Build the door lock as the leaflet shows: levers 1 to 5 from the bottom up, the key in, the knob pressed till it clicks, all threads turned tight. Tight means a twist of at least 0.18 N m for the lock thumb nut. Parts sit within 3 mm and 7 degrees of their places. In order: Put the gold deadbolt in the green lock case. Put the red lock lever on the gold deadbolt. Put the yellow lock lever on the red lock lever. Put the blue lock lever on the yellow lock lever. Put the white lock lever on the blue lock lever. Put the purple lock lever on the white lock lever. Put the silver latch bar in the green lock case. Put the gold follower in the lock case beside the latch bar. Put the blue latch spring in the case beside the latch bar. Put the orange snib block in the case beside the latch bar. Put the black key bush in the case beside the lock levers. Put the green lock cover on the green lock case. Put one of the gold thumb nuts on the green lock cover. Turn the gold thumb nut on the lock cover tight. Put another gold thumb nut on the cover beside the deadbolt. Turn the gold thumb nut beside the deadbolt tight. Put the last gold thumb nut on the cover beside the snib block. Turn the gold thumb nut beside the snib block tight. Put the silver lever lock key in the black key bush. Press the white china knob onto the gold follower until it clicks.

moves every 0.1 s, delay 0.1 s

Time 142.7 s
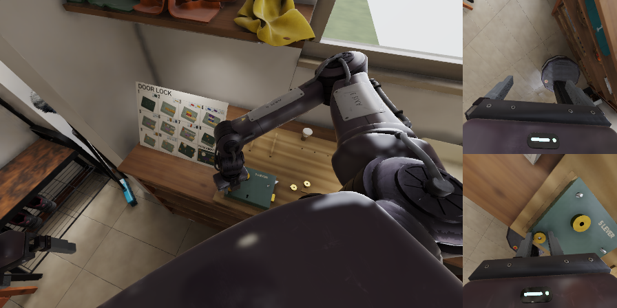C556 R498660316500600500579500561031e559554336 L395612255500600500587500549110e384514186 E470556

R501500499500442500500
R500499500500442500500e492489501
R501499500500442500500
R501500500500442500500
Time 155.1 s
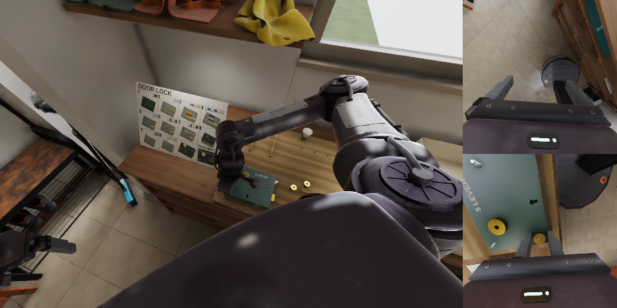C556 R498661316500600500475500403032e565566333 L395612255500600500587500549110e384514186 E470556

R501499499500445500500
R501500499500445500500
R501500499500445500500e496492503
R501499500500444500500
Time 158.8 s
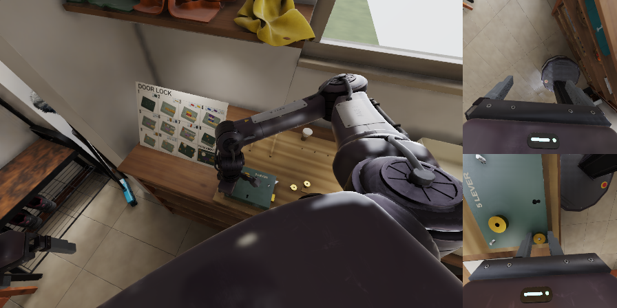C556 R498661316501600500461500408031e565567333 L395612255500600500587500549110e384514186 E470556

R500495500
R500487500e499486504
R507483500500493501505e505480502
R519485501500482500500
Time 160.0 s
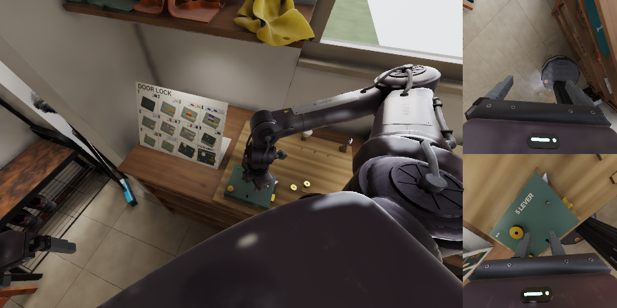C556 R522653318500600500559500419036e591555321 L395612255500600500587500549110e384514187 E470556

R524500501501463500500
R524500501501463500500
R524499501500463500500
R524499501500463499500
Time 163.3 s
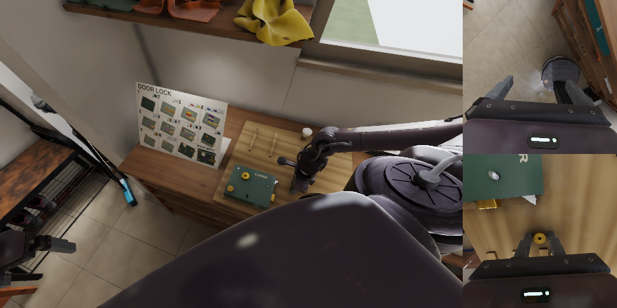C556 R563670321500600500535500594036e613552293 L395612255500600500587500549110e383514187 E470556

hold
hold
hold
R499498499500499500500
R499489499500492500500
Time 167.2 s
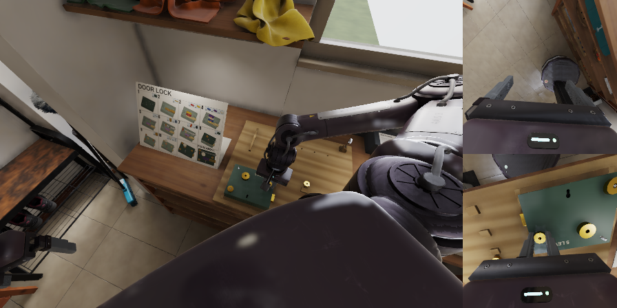C556 R535659320500600500411500546022e600555312 L395612255500600500587500549110e384514187 E470556

R501503500
R500502499500503501500
R500502499500517500500
R500502499500534500500
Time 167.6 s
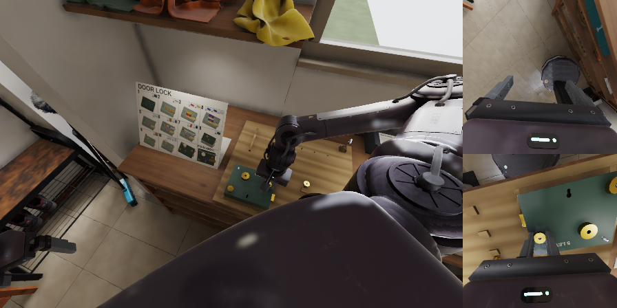C556 R535660320500600500414500550022e600556313 L395612255500600500587500549110e384514187 E470556

R500501499500547500500
R500501499500554500500
R500501499500557500500
R500501499500558500500
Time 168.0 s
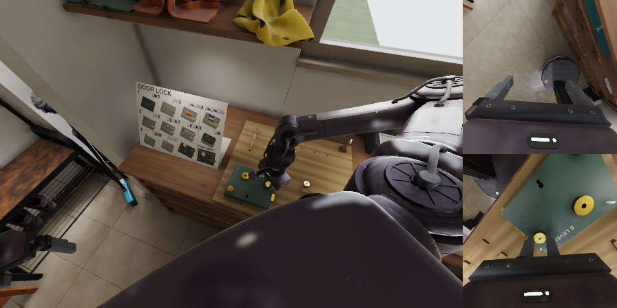C556 R535660320500600500469500595022e600556312 L395612255500600500587500549110e383514187 E470556

R500502499501559500500
R500502499501559500500
R500501499500558500500e499500502
R500501499500558501500
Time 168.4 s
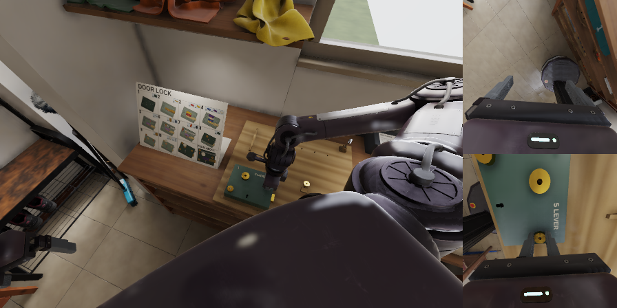C556 R535660320501600500554500584022e600557312 L395612255500600500587500549110e384514187 E470556

R500501499500558500500
R500501499500558500500
R500501499500558500500
R500501499500559500500
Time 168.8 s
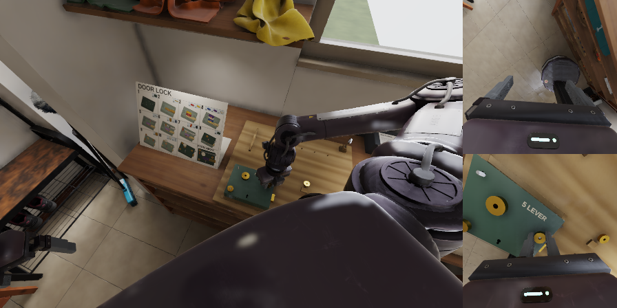C556 R535660320500600500599500513022e600557312 L395612255500600500587500549110e384514187 E470556

R500501499501559500500e499499502
R500501499501558500500
R500501499500558500500
R500501499500558500500
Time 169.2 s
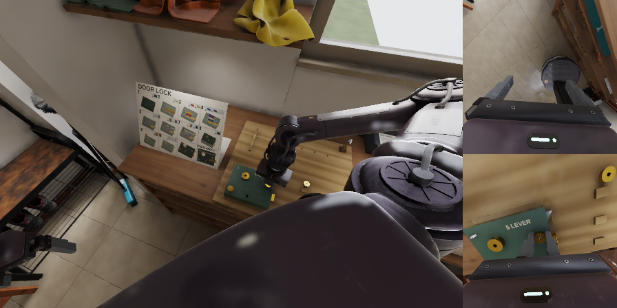C556 R535660320500600500573500432022e600557312 L395612255500600500587500549110e383514187 E470556

R500501499500558500500
R500501499500558500500
R500501499500558500500
R500501499500558500500e499500502
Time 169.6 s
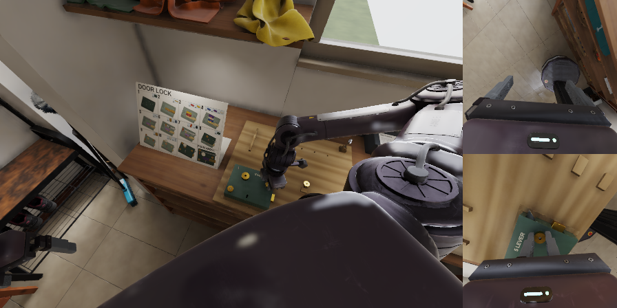C556 R535660320500600500494500400022e601558312 L395612255500600500587500549110e383514187 E470556

R500501499500559500500
R500501499500558500500
R500501499500558500500
R500501499500557500500
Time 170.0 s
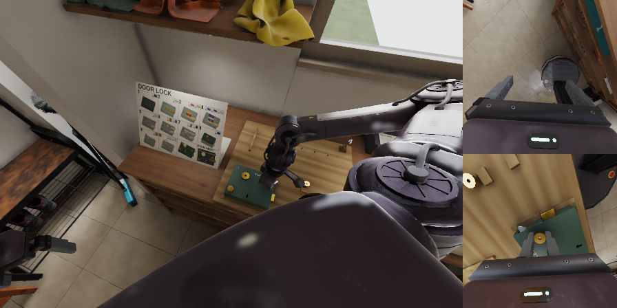C556 R535660320500600500419500441022e601558312 L395612255500600500587500549110e384514187 E470556

R500501499501551500500
R500501499501542500510
R500501499500524500500e499498503
R500501499500508500500
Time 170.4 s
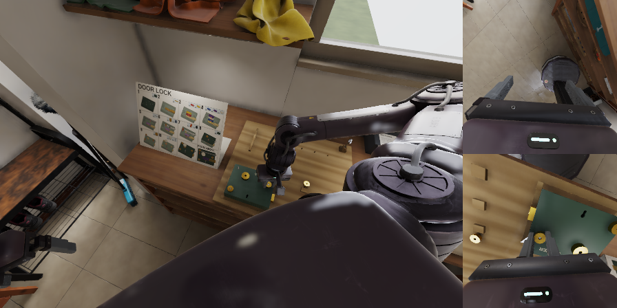C556 R535660320500600500400500507023e601557312 L395612255500600500587500549110e384514187 E470556

R500501500
R501500499500497500500
R501498499500483500500
R500498499500467500500
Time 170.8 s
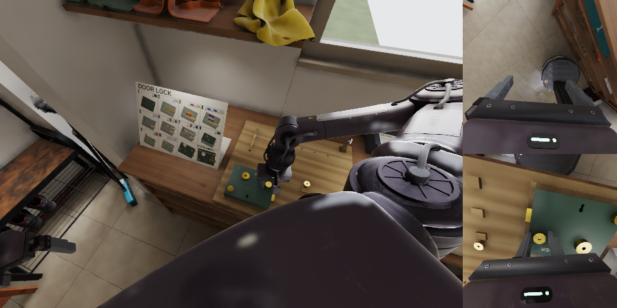C556 R535660320500600500400500504032e601557312 L395612255500600500587500549110e384514187 E470556

R500499499500454500500
R500499499500446500500
R501499499500442500500
R501500499500442500500
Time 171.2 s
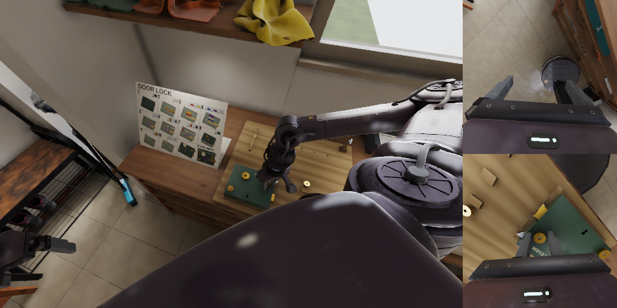C556 R535660320500600500423500436032e601557312 L395612255500600500587500549110e384514187 E470556

R500500499500443500500
R500499499500442500500
R500499499500442500500e498497503
R500500499500442500500
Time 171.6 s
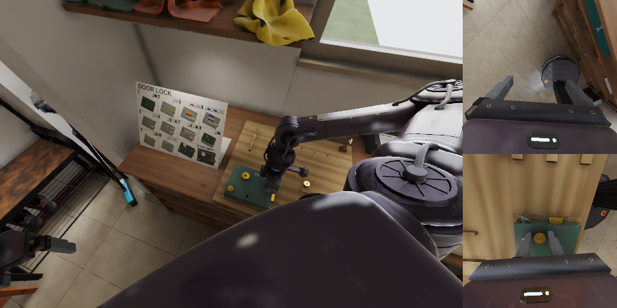C556 R535660320500600500501500400032e601557312 L395612255500600500587500549110e384514187 E470556

R500499500500442500500
R501500499500442500500
R501500499500442500500
R501499499500442500500
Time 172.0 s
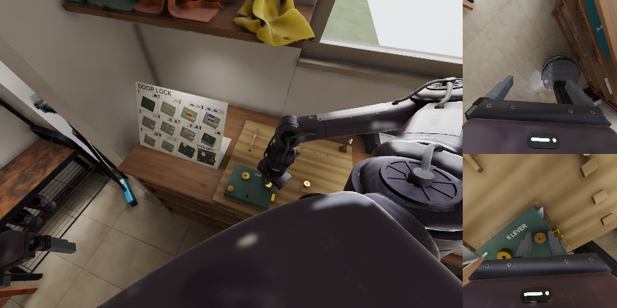C556 R535660320500600500578500437032e600557312 L395612255500600500587500549110e384514187 E470556

R500499499500442500500
R500500499500442500500
R500500499500442500500e499497503
R501499500500443500500
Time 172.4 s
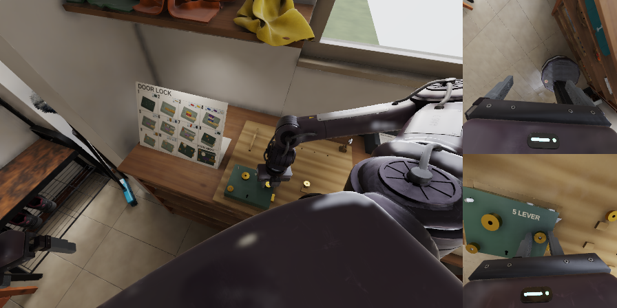C556 R535660320500600500598500521032e600556312 L395612255500600500587500549110e384514187 E470556

R501499500500443500500
R501500499500442500500
R500500499500442500500
R500499499500442500500
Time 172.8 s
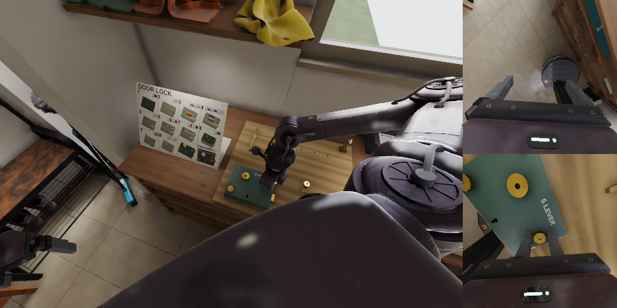C556 R535660320500600500546500589032e600557312 L395612255500600500587500549110e384514187 E470556

R500499499500442500500
R501500499500443500480
R501500499500450500500
R500499499500459500500e499497503
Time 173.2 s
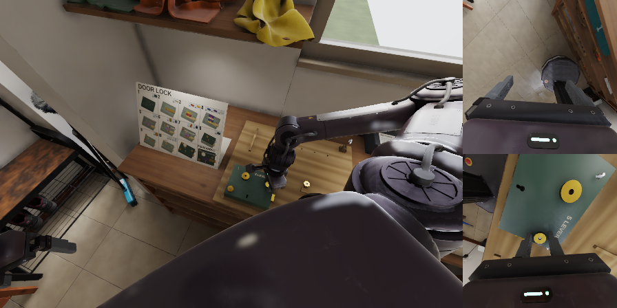C556 R535660320500600500462500592032e600557312 L395612255500600500587500549110e384514187 E470556

R500499499500476500500
R500499499500492500500
hold
hold
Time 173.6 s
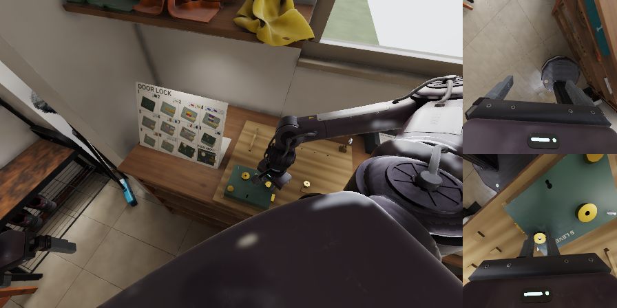C556 R535660320500600500436500577022e600556312 L395612255500600500587500549110e384514187 E470556

hold
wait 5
R500499498500517500500
R500499498500536500500
R500499498500547500500
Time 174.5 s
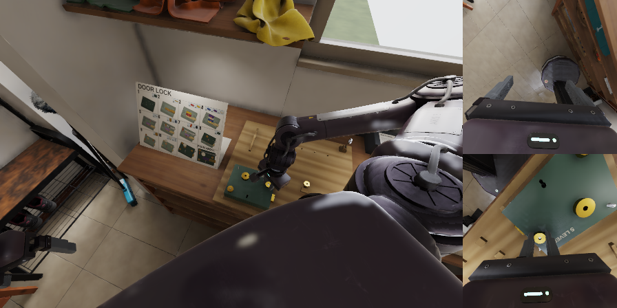C556 R535660320500600500459500591022e600556312 L395612255500600500587500549110e384514186 E470556

R500499498500554500500
R500499498500558501500
R500499498500558501500
R500499498500557500500
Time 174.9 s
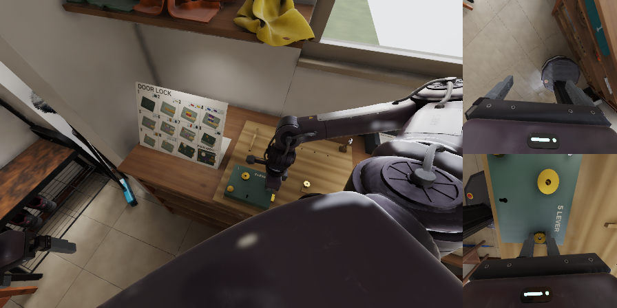C556 R535660320500600500542500591022e601557312 L395612255500600500587500549110e384514186 E470556

R500499498500558500500
R500499498500558500500e498498503
R500499498500558500500
R500499498500558500500
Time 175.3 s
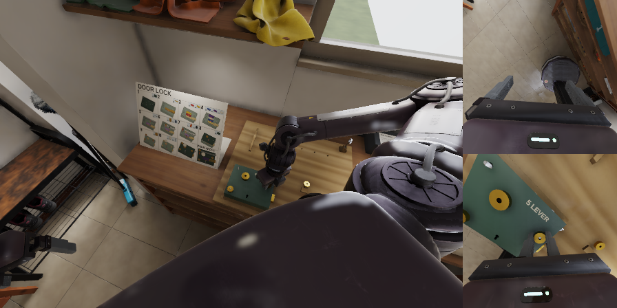C556 R535660320500600500597500525022e600556312 L395612255500600500587500549110e384514186 E470556

R500499498500558500500
R500499498500558500500
R500499498500558500500
R500499498500558500500
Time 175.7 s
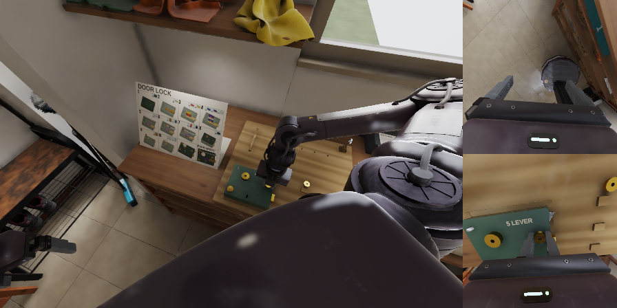C556 R535660320500600500581500441022e600557311 L395612255500600500587500549110e383514186 E470556

R500499498500558500500
R500499498500558500500
R500499498500558500500e498499502
R500499498500558500500
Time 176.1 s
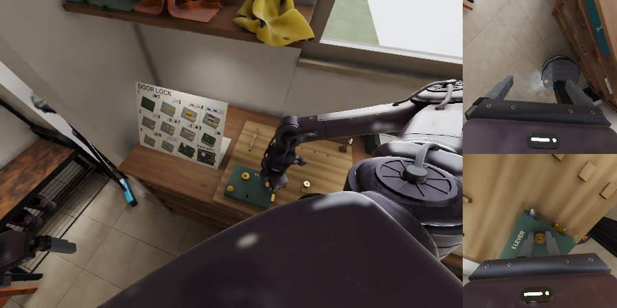C556 R535660320500600500505500400022e601557311 L395612255500600500587500549110e383514186 E470556

R500499498500558500500
R500499498500558500500
R500499498500558500500
R500499499500558500500
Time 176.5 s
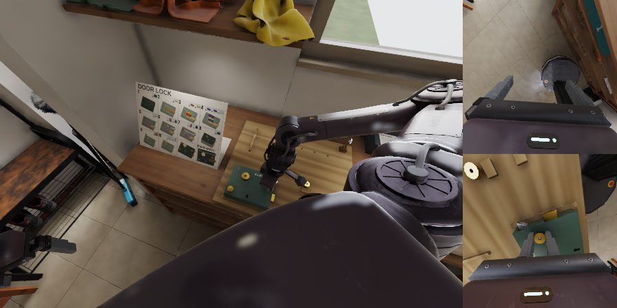C556 R535660320500600500426500433022e601557311 L395612255500600500587500549110e383514186 E470556

R500499499500557500500
R500499499500551500500
R500499499500541500510
R500499499500524500500e497498503
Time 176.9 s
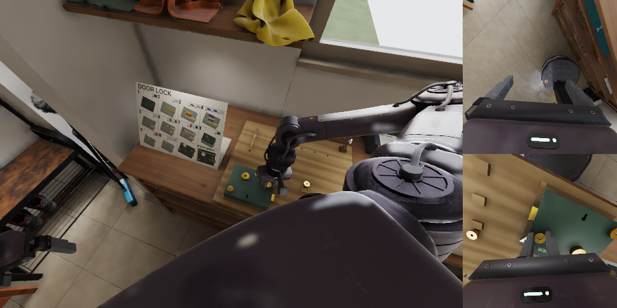C556 R535660320500600500400500503022e601558311 L395612255500600500587500549110e383514187 E470556

hold
hold
R501500498500497500500
R501500499500483500500
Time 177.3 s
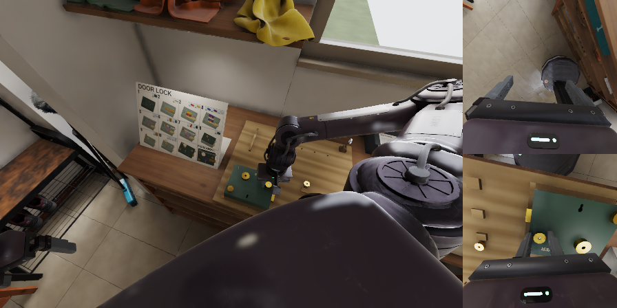C556 R535660320500600500400500508032e601557311 L395612255500600500587500549110e384514187 E470556

R501499499500466500500
R500499499500453500500
R500499499500446500500
R500500500500443500500
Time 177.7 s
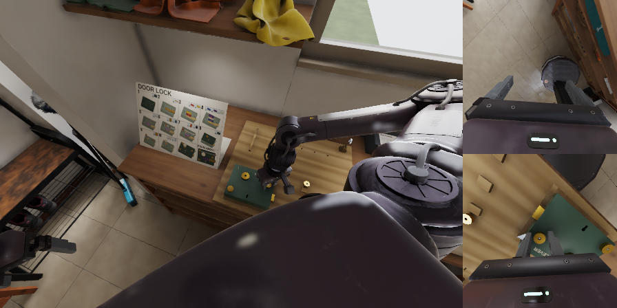C556 R535660320500600500416500445032e601557311 L395612255500600500587500549110e384514187 E470556

R501500500501442500500
R501499499501442500500
R501499499500442500500
R500500499500442500500e497497504
